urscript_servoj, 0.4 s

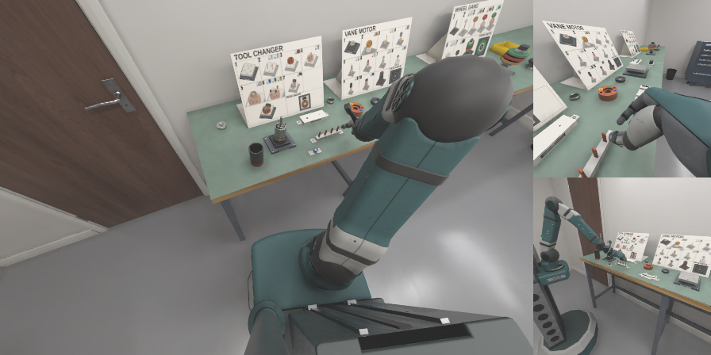R joints 29 16 126 -14 54, 566 -235 940, 60 23 -76, 36 -93 0, 8, tips 15 30 125, 15 63 125, 6 43 74. Torso joints 546. Base. Camera 8 166 1483, 52 -5 -85, -10 -99 0
servoj([0.4990, 0.2775, 2.2012, -0.2513, 0.9511])
rq_move(235)
set_thumb([0.015, 0.030, 0.125])
set_index([0.015, 0.063, 0.125])
set_middle([0.006, 0.043, 0.074])
set_torso([0.546])
set_base([0.000, 0.000, 0.0000])

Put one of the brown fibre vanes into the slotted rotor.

servoj([0.4843, 0.3254, 2.1799, -0.2775, 0.9494])
rq_move(234)
set_thumb([0.015, 0.031, 0.125])
